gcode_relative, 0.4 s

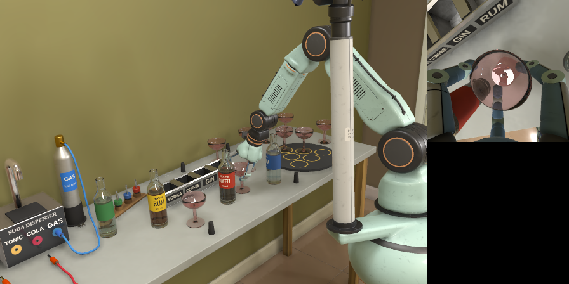R 463 343 79, 31 28 -91, -40 -83 -39, 58, tips 0 -46 147, 35 21 147, -22 12 147. Base. Camera -996 697 776, 92 -16 -35, -19 -98 -6

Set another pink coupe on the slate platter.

G91 G1 X11.7 Y-6.1 Z53.1 A0.0 B0.0 C0.0 S42.8
M100 (thumb) 0.0 -3.9 1.7
M100 (index) 3.1 3.9 -0.5
M100 (middle) -1.8 1.6 -0.4
